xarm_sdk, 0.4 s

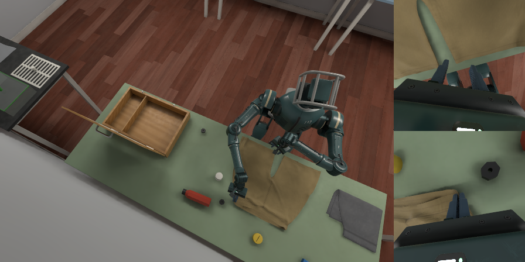R 706 -181 826, 51 13 -85, 0 -99 -15, 3. L 299 -39 899, -1 0 -100, -56 -83 1, 49. Base. Camera 915 -338 2235, -37 -17 -91, -39 92 -1
right.set_servo_cartesian([706.1, -180.7, 825.6, -170.1, -30.1, -5.0])
right.set_gripper_position(23)
left.set_servo_cartesian([298.7, -38.6, 899.3, 179.5, 0.5, -34.4])
left.set_gripper_position(382)
base.move(0.0, 0.0, 0.0)

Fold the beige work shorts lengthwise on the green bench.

right.set_servo_cartesian([706.1, -183.0, 824.9, -170.1, -30.1, -6.9])
right.set_gripper_position(14)
left.set_servo_cartesian([298.5, -38.9, 899.4, 179.6, 0.5, -34.4])
base.move(-5.0, -19.1, 1.6)
